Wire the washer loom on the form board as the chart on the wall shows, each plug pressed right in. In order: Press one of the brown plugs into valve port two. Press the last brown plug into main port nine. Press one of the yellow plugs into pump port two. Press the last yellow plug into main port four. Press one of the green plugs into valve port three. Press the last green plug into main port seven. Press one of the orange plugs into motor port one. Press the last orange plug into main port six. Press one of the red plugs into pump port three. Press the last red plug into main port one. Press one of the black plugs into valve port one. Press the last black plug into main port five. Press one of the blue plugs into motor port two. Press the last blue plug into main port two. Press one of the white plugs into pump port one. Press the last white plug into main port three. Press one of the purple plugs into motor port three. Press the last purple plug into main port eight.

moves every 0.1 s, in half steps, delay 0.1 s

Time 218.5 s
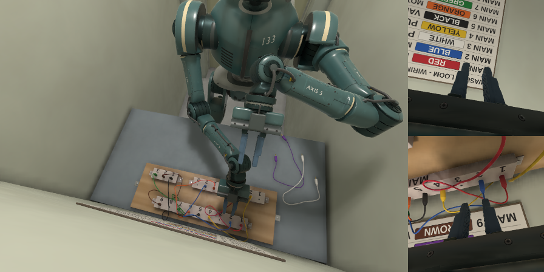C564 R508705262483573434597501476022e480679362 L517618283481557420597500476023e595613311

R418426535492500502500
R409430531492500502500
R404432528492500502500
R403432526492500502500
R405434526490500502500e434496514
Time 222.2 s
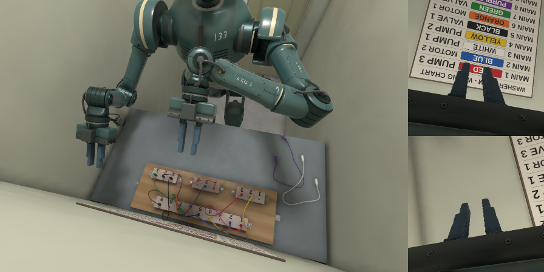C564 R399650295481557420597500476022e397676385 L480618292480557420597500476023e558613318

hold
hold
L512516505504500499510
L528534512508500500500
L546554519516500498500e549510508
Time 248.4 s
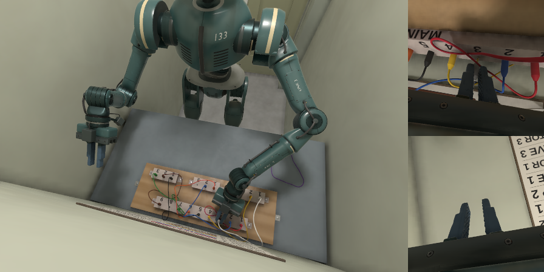C564 R400650295480557420597500476022e397676384 L499715256466574442588503452009e576650328

hold
hold
L502506501502500500500e499492496
L500492500500500500500
L500488500
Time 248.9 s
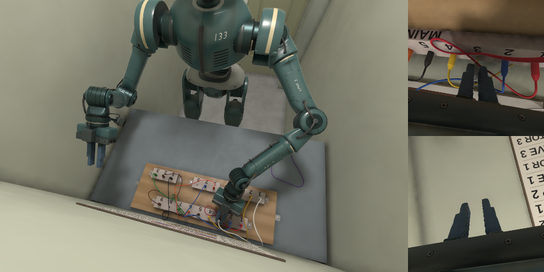C564 R400650295480557420597500476022e397676384 L499715256466574442588503452009e576649327

L500486500
hold
L500498498
hold
hold
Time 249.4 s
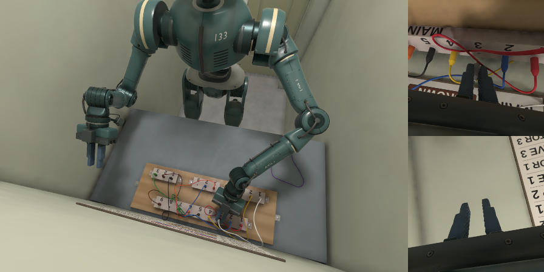C564 R400650294480557420597500476022e397676384 L499713256466574442588503452009e576648327

L503502505500500498500
L504506509499500496500
L504510509
L501508506
L500506500
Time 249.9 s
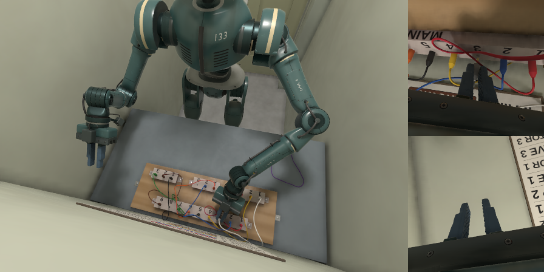C564 R400650294480557420597500476022e397676384 L500714257467574442588501452009e577649328

L497506497
L497510497502500500500
L502512500
L505518503503500497500
L505524505
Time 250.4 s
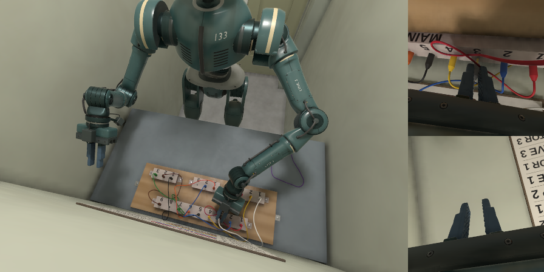C564 R400650295480557420597500476022e397676384 L500715257467575442588501452009e576649328

L503522503
hold
hold
hold
L505528505507500496500
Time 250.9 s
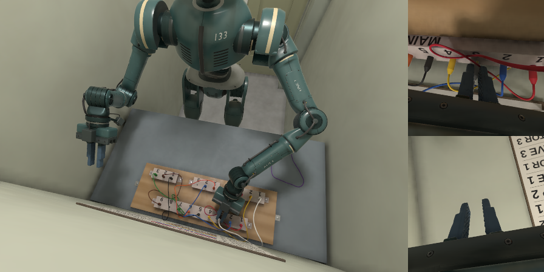C564 R400650295480557420597500476022e397676384 L500716257467574442588501452009e576650328

L506538507
L508546508509500496500
L509554510511500493500
L511556510
L511558512513498493500
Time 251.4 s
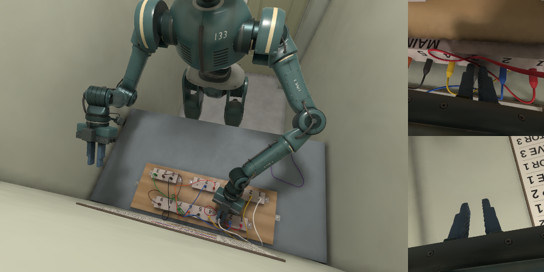C564 R400650295480557420597500476022e397676384 L500717257467575442587501452009e575651328

hold
hold
L508544508509500494500
L505530505505500497500
L503518503503500497500
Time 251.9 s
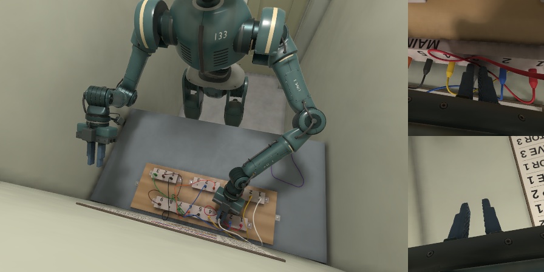C564 R399650295480557420597500476022e397676384 L500717257467574442587501452009e575651328

L502508501504500499500
L500502500502500500500
L500496498500500500500
L500494498
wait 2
L500500500500500500500
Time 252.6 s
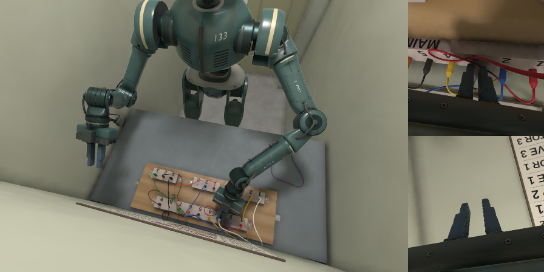C564 R400650294480557420597500476022e397676384 L500717257467574442587502451009e576651328

hold
hold
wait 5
L500500500500500500513
hold
hold
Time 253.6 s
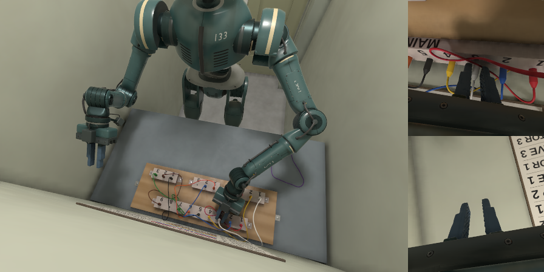C564 R400650294480557420597500476022e397676384 L500717257466574442587502451020e576651328

hold
L501498504
L507482511498500500500
L514462521500500500500
L528446538509498502500
L541438556519494503510
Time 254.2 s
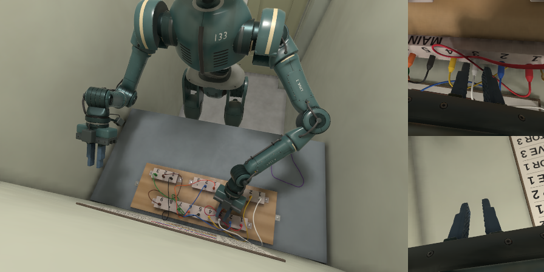C564 R400650294480557420597500476022e397676384 L501713259467574442587501451022e580649329

L557440570534492504500
L567448578546488503500
L571458579554486501500
L569468579556486500500e548458527
L569478578556486500500
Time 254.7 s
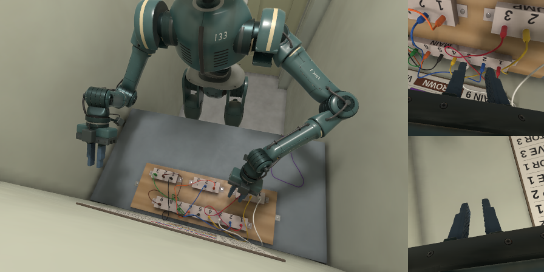C564 R400650294481557420597500476022e397676384 L516698278468588465591518462032e596638335

L566486574555484498500
L566494572555484497500
L565502570554482495500
L565510570554484493500
L565516570555484490500
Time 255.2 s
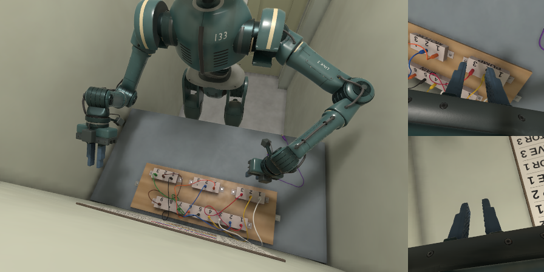C564 R400650294480557420597500476022e397676384 L534695298472596507595529488032e605633342

L565522570555484488500
L563530571554486486500
L565540570551486483500e504510507
L565550568549488483500e498512500
L558560560546490484500
